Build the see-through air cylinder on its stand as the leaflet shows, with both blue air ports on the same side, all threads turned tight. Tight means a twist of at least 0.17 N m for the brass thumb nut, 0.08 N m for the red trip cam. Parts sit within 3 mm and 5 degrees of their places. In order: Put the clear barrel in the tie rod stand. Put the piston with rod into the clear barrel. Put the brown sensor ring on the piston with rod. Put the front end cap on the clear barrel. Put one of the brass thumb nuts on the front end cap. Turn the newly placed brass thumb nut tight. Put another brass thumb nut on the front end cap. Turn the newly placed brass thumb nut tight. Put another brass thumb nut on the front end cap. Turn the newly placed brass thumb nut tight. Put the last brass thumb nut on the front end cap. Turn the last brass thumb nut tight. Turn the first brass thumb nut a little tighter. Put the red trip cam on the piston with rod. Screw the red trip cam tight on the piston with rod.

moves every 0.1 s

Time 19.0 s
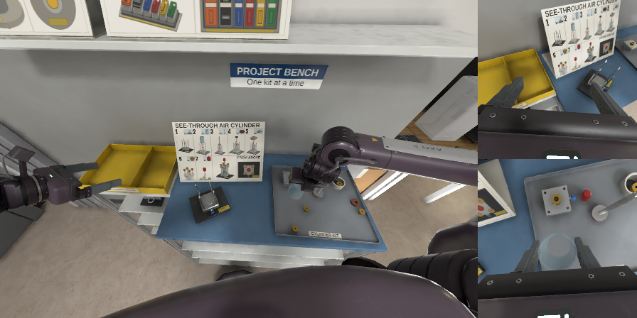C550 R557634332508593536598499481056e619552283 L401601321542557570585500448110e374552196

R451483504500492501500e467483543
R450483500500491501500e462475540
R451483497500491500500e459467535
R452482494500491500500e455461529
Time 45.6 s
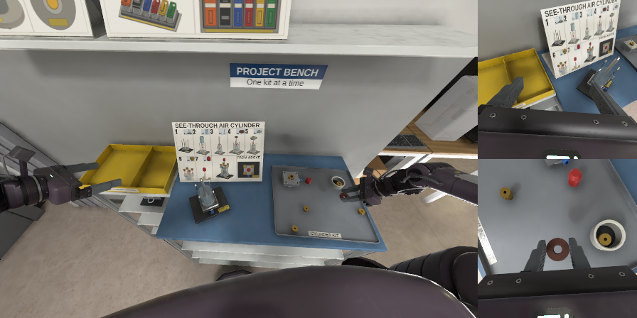C550 R612660330456587522544500590037e629555253 L401601321543558570585500448110e373552196

R448481498500491501500
R449481498500491500500
R449481498500491500500
R448480498500491501500
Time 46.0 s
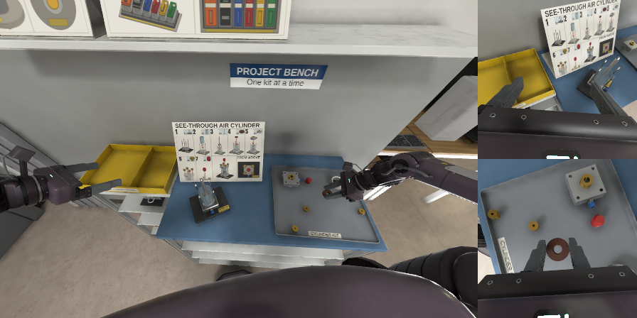C550 R590652330453587516532500595037e629554253 L401601321543558570585500448110e374552196

R448480498500491501500
R449481498500492500500
R449481498500492500500
R450481497500491501500
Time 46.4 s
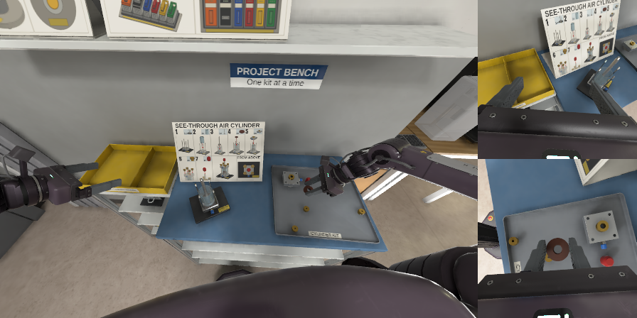C550 R567643330451587510519500598037e628554259 L401601321543558570585500448110e374552196

R450481497500491501500
R449481498500491500500
R449481498500491500500
R449481498500491501500
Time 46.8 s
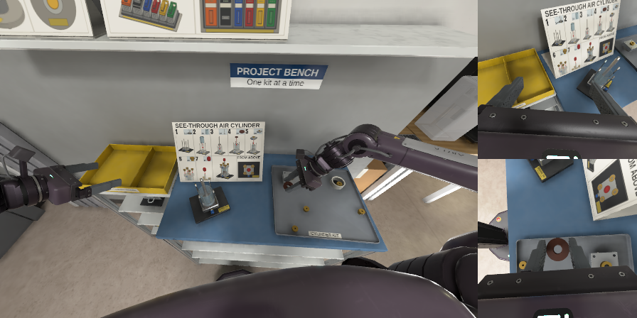C550 R544635330450587503505500600037e624554271 L401601321543558570585500448110e374552196

R450481498500491500500
R450480498500491500500
R451481497500492500500e476494538
R450481497500492501500e472491537
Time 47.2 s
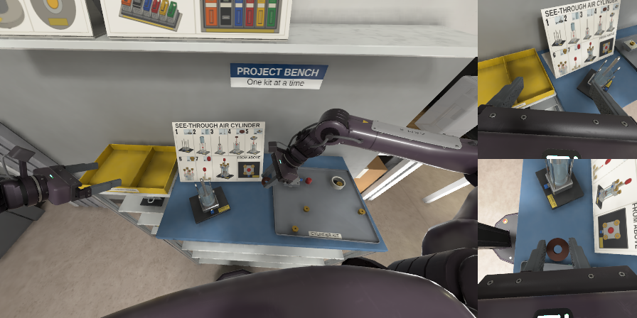C550 R522627329450587496492500600037e615552288 L401601321543558570585500448110e374552196

R450481498500491501500
R449483498500491500500
R449486498501492500500
R449488498501492501500
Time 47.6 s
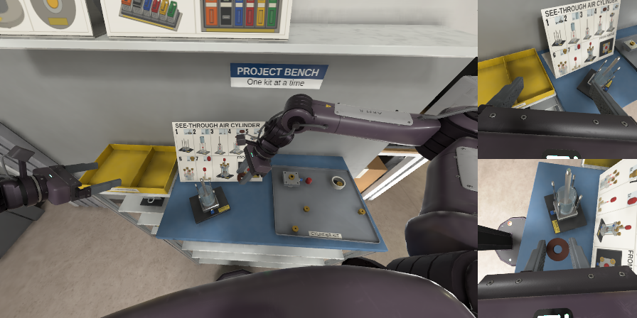C550 R499620329451587489479500598037e600549304 L401601321543557570585500448110e374552196

R449492498500491501500
R449495497500491501500
R450498498501492500500
R454500498501493500500e450495515
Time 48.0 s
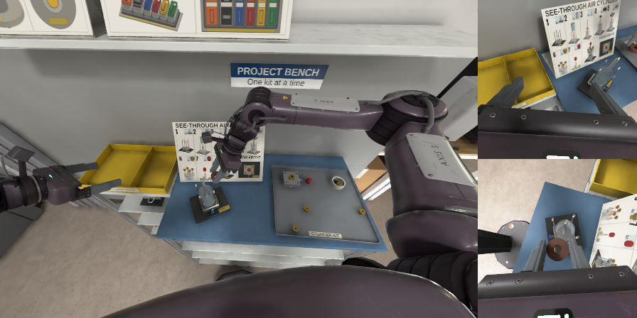C550 R476618328453587483466500594037e579548315 L401601321543557570585500448110e374552195

R466500498501494501500
R479500499501496501500
R492500499
hold
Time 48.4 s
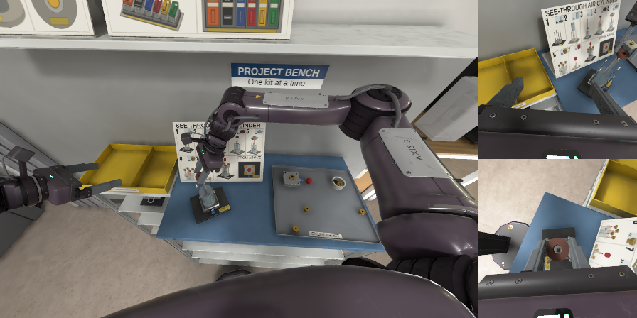C550 R465618328454587480460499592037e568547317 L402601321543557570585500448110e375552195

R502499499
hold
hold
hold
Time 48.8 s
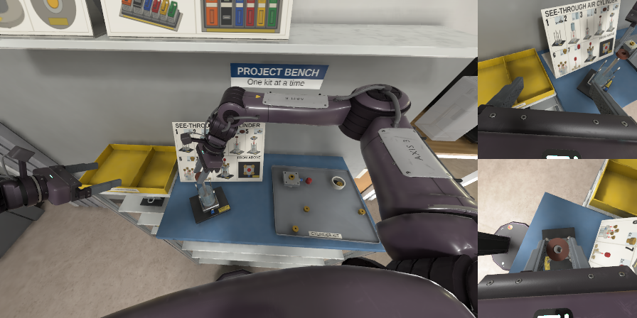C550 R465618328454586481460499592037e568547317 L401601321543557570585500448110e374552195

R502499499
R503499499
L502499499
hold
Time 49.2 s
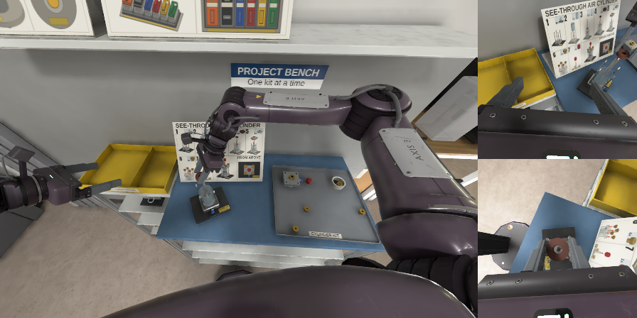C550 R465618328454586481460499592037e568547317 L401601321543557570585500448110e375552195

hold
R501504499
R501508499
R502509499
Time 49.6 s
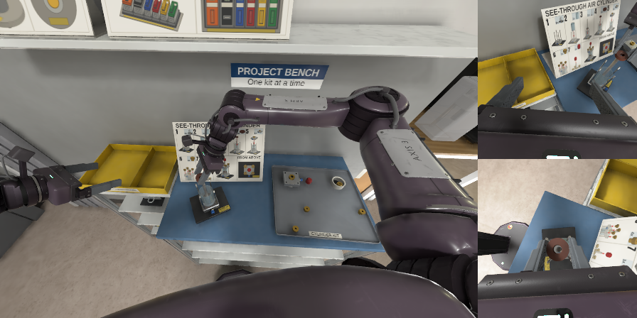C550 R465621328454586480460499592037e568548317 L401601321543557570585500448110e375552196

R502508499
R502511499
R501515499
R501520499
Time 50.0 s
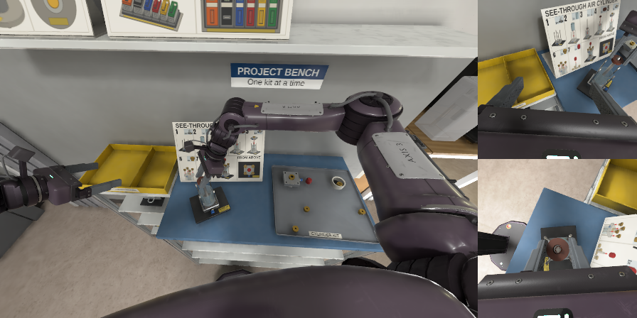C550 R465627328454586481460499592037e568550318 L401601321543557570585500448110e375552196

R501524499
R502527499
R501526499
R501522499
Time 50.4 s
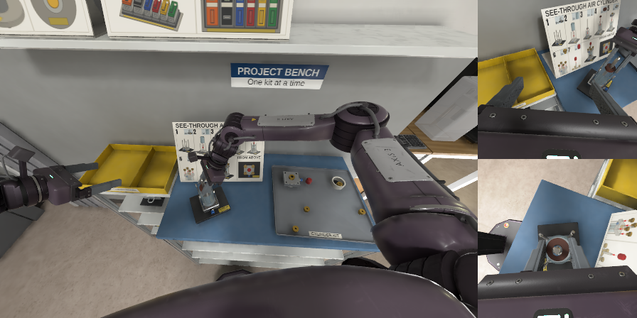C550 R465639328454586480460500592037e566556318 L401601321543557570585500448110e375552195

R501517499
R502509499
hold
hold
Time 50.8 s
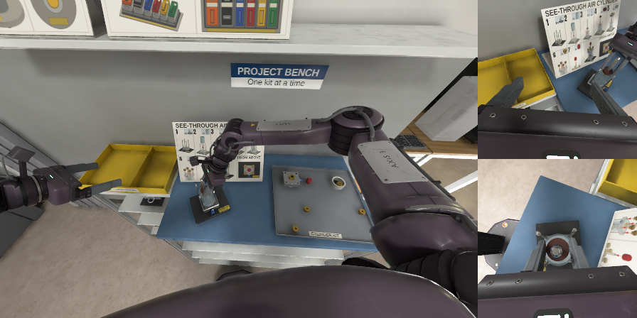C550 R465642328454587481460499592037e566559318 L401601321543557570585500448110e375552195

hold
hold
R501499499500500500510
hold
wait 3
